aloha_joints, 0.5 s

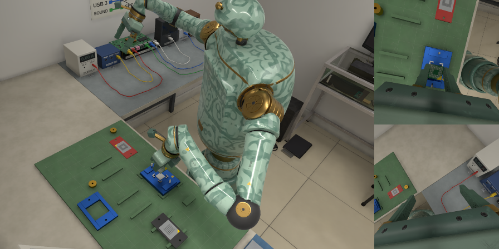R joints 55 72 -20 127 119 -117 -107, 448 -345 298, 49 9 -87, 18 -98 -1, 110. L joints 46 57 -56 138 91 -100 -138, 356 179 88, 16 -26 -95, -85 -53 0, 34. Torso joints 324. Base. Camera 537 840 935, -27 -69 -68, -96 24 13
[0.805, 1.002, -0.973, 2.400, 1.592, -1.740, -2.410, 0.31, 0.958, 1.258, -0.356, 2.223, 2.072, -2.045, -1.866, 1.00, 0.324, 0.000, 0.000, 0.000]

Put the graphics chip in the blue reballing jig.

[0.733, 0.984, -0.997, 2.354, 1.488, -1.691, -2.437, 0.22, 0.958, 1.258, -0.356, 2.223, 2.072, -2.045, -1.865, 1.00, 0.324, 0.000, 0.000, 0.000]
